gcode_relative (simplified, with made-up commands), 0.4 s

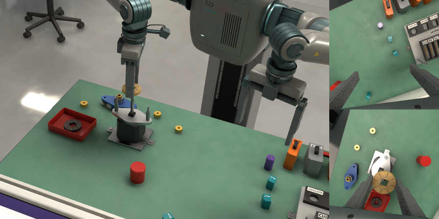R 591 -48 207, 0 0 -100, 90 44 0, 56. L 582 371 265, 0 0 -100, 0 100 0, 128. Camera 1545 633 1051, -68 -40 -62, -56 83 8

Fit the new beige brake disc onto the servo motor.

T1 G91 G1 X-6.1 Y-1.2 Z-12.4 A-0.1 B-0.1 C-0.5 S51.0
